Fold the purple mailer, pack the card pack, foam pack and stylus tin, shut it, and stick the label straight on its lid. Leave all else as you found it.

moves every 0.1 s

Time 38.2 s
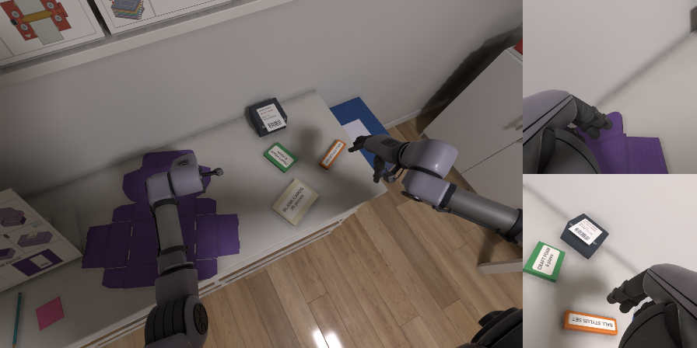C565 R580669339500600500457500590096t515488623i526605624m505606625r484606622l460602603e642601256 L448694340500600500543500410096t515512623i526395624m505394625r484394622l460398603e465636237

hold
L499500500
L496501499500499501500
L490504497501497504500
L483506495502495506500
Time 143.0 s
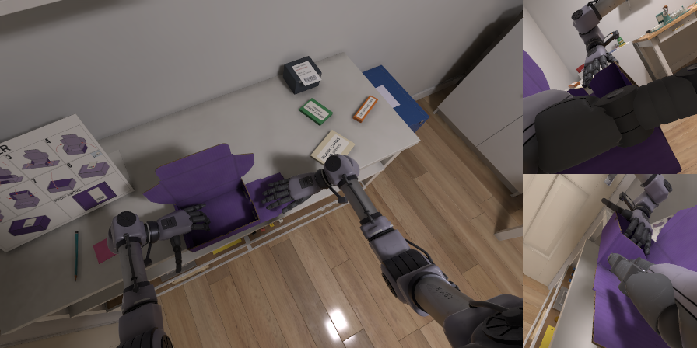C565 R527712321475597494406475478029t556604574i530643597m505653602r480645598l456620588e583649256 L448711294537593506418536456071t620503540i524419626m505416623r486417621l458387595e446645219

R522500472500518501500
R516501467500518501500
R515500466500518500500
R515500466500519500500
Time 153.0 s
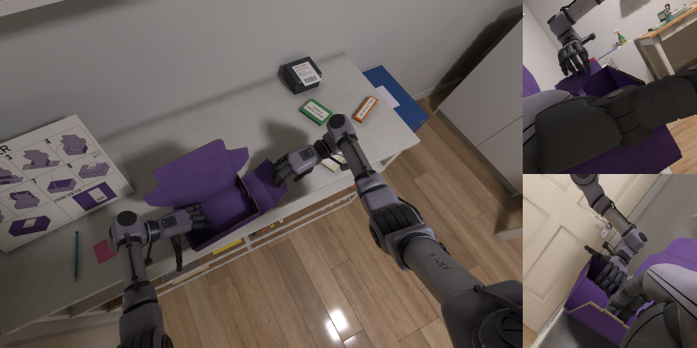C565 R521695333458589479421454460060t515508624i524581625m505584625r486585622l464587609e572638281 L448711295537593507418536455072t620504540i524419626m505414624r486416621l458387595e447645220

R484501501498497502500t500511500i500495500m500495500r501490500l502490500
R484501501499497503500t500503500i500497500m500495500r500495500l502492499
R484499497499497502500t500503500m500496500r500497500l501497500
R483496492t500499500m500499500l500498500
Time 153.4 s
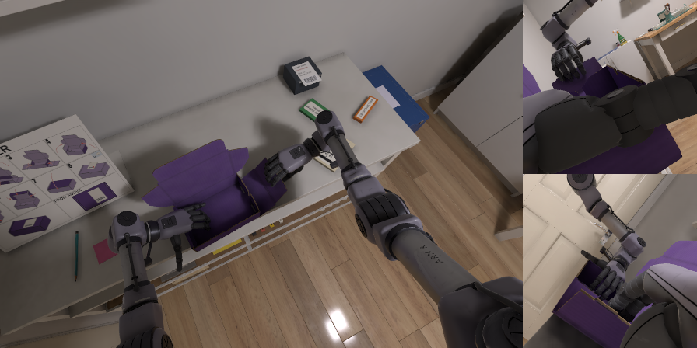C565 R514695334456586475425450458045t515516624i523575625m505576625r487576622l466576609e565636286 L448711295537593507418536455072t620503540i524419626m505414624r486417621l458387595e447645219

R481494488500500500500t500509499i500494500m500498500
R481494487t500501500i500499500m500499500r500499500
R482494488t500504500i500499500m500498500
R482493488t500498500i500503500
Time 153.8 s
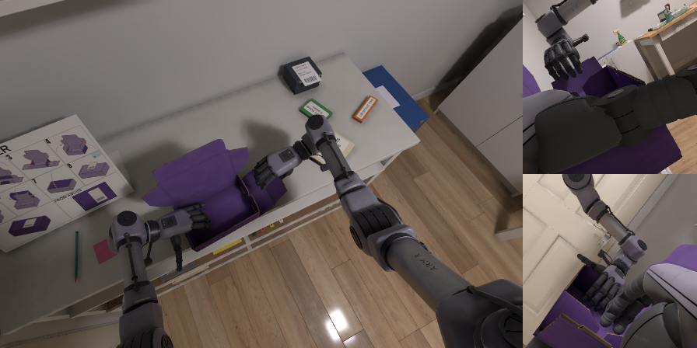C565 R505692329456587476425450457039t515520624i523573625m505575625r487575622l466575609e563640280 L448711295537593507418536455072t620504540i524419626m505414624r486416621l458387595e447645220

R481494487
R481495487500500500500
R481498487500500499500m500501500
R481503487501500498500
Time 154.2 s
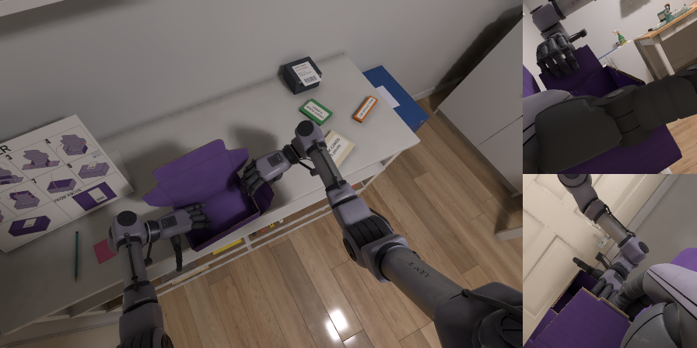C565 R498689325457587476424450457041t515518624i523575625m505574625r487575622l466575609e559643274 L448711295537593507418536455072t620503540i524419626m505414624r486417621l458387595e447645219

R481507487502500497500t500501500
R482509487502500496500
R486509490504500493500
R490508493506500489500
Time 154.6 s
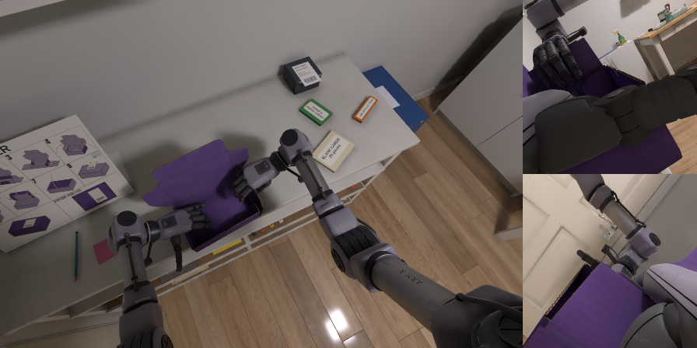C565 R490692320464591480421458455044t515516624i523575625m505575625r487575622l466575609e552645269 L448711295537593507418536455072t620504540i524419626m505414623r486417621l458387595e447645219

R494509494507500486500i500499500r500499500
R495510495507500485500t500507500i500497500m500498500r500495500
R497514496507500486500t501512498i500495499m500497499r500494500
R499521496506500489500t501515498i500494499
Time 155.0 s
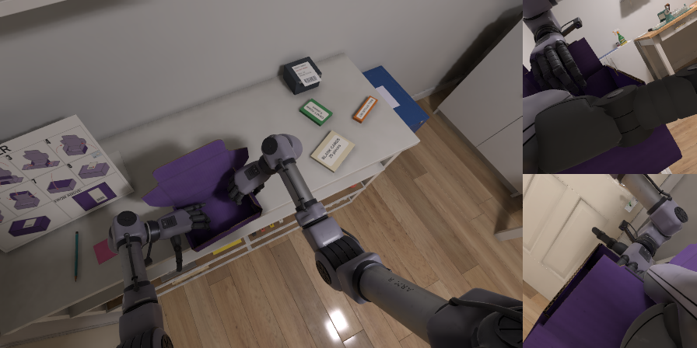C565 R488695319480598490415478452044t515515625i523573625m505574625r487572622l466575609e543646263 L448711295537593507418536455072t620503540i524419626m505414623r486417621l458387595e447645219

R500522496503500492500t501515498i500497499
Rt501518498
Rt501525497i500497500m500498500l500499500
Rt502530495i500494499m500497499
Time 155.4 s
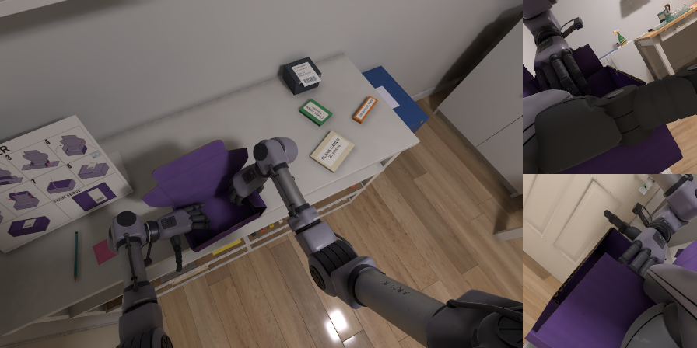C565 R489699320490599497414490451045t515511624i522569624m505572624r487569622l466575609e540646262 L448711295537593507418536455071t620504540i524420626m505415623r486417621l458387595e446645219

Rt502531495
R498510494t503539491i499492498m500496499l500498500
R498512495t503540490i500494498m500496499
R498513496496501500500
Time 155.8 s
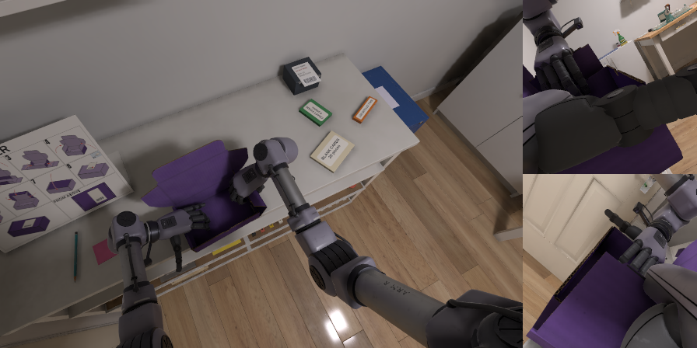C565 R489699320490600498414491450037t515513624i522560623m505568623r487569622l466574609e540646262 L448711295537593507418536455071t620504540i524420626m505415623r486417621l458387595e446645219

R496514496496501499500l500498500
R495515496
R494515496496501500500t502538490l500498500
R494516497l500498500
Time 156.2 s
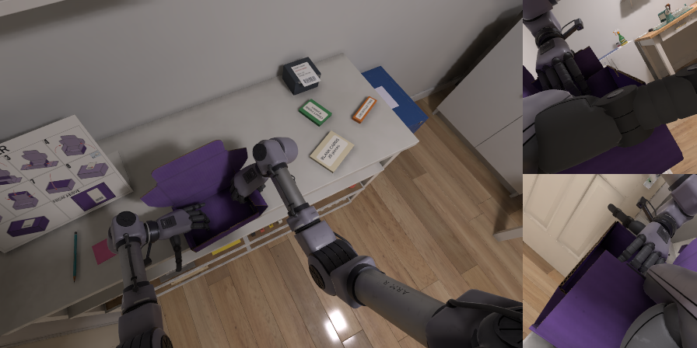C565 R490700322492600500414494450033t517515623i522558622m505566623r487569622l467573609e540645262 L448711295537593507418536455071t620504540i524420626m505416623r486418621l458387595e446645219

R492516497495501499500
R492516497l500498500
R492515496l500498500
R494515496495501499500
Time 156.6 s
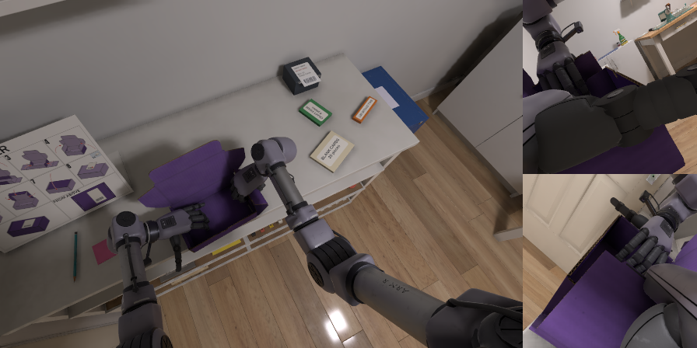C565 R490702323494600501414496450032t517515623i522559622m505566623r487569622l467571609e539645263 L448711295537593507418536455070t620504540i524420626m505418623r486419621l458387595e446645219

R493515496l500498500
hold
R494511495493501502500l500498500
R495510494492501504500
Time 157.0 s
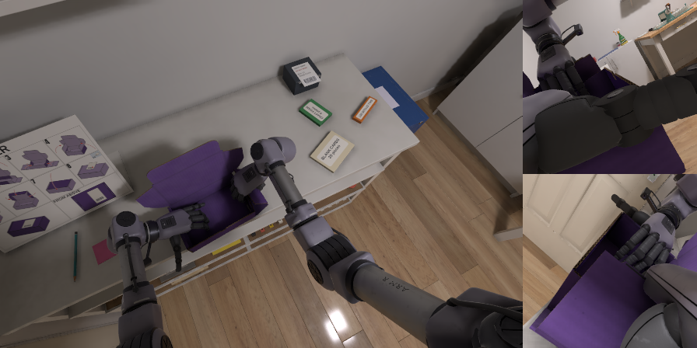C565 R490703324494600501414495450034t517516623i522563623m505566623r487569622l467570609e539644265 L448711295537593507418536455070t620503540i524420626m505418622r486419621l458387595e446645219

R495510494492502505500
R496510494492502505500
R496509494492501505500
R496509494491501506500
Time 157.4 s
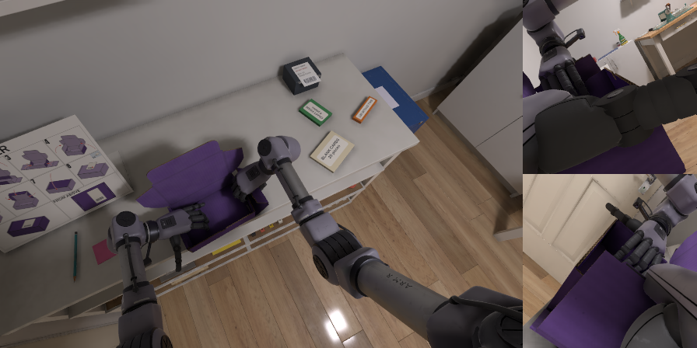C565 R490703324486599496415486450034t516516623i522564623m505566623r487569622l467570609e542644267 L448711295537593507418536455070t620504540i524420626m505418622r486419621l458387595e446645219

R496509494492501506500i500493498
R495508494492501505500
R495508494493501504500l500498500
R494508494495502501500
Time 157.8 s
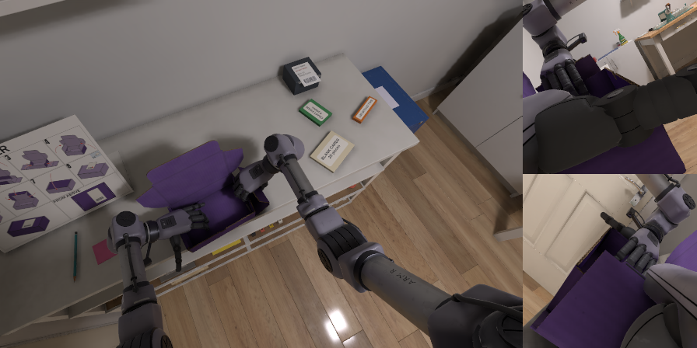C565 R491703324479597492416478450034t516516623i522564623m505566623r487569622l467572609e545643270 L448711295537593507418536455069t620503540i524420626m505419622r486419621l458387595e446645219

R493509493497502496500l500498500
R492511492500501492500l500498500
R492512492502501490500
R492513492501502489500
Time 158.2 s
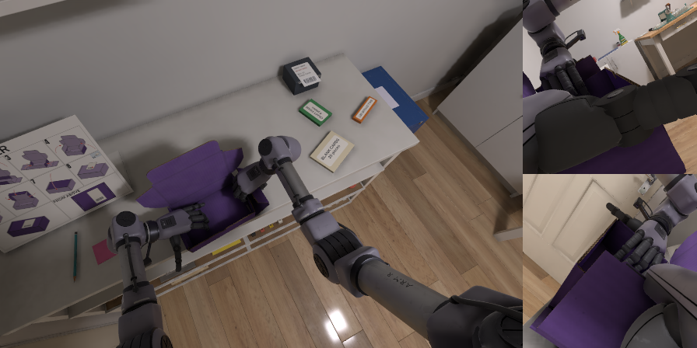C565 R491704325488599498414489450034t516516623i522564623m505566623r487569622l467572609e542644267 L448711295537593507418536455069t620504540i524420626m505419622r486419621l458387595e446645219

R492513492500502490500
R492512492499501493500
Rl500498500
hold
